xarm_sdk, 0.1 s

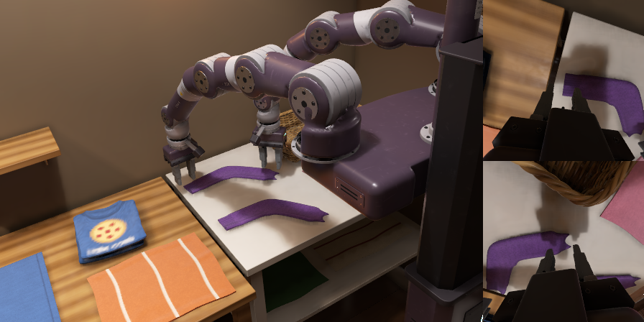R 503 55 54, 1 0 -100, -75 -66 -1, 38. L 604 311 55, 8 1 -100, 9 -100 -1, 38. Base. Camera -541 664 806, 77 -37 -52, -49 -87 -10
right.set_servo_cartesian([503.2, 55.2, 54.0, -179.6, -0.1, -48.4])
right.set_gripper_position(342)
left.set_servo_cartesian([603.6, 310.9, 54.9, -179.6, -4.6, 5.4])
left.set_gripper_position(342)
base.move(0.0, 0.0, 0.0)

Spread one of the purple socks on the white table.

right.set_servo_cartesian([503.5, 54.8, 46.0, -179.6, -0.1, -48.4])
left.set_servo_cartesian([603.6, 310.3, 46.4, -179.6, -4.6, 5.4])
